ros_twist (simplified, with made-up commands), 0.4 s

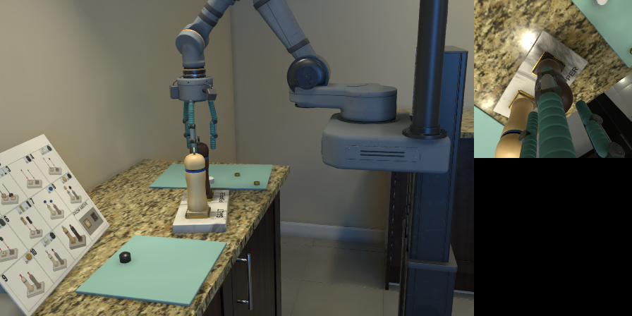R 531 -17 187, 0 0 -100, 5 -100 0, 68. Base. Camera 35 1196 512, 29 -92 -27, -96 -29 -4

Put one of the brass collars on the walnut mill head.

twist: {linear: {x: 0.000, y: 0.000, z: 0.150}, angular: {x: 0.00, y: 0.00, z: 0.00}}
gripper: {position: 0.074}
cmd_vel: {linear: {x: 0.000, y: 0.000}, angular: {z: 0.000}}
